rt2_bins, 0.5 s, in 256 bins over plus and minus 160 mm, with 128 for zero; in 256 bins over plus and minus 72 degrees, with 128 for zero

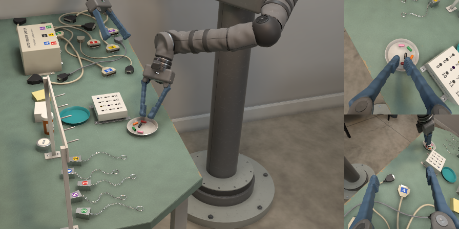R 453 -241 147, 14 77 -62, 92 13 38, 124. L 654 80 40, 63 16 -76, 26 -97 0, 12. Camera 1866 1102 1128, -66 -50 -57, -62 79 3

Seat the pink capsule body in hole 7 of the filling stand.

0 128 128 128 128 128 128 0 126 127 121 128 128 128 231
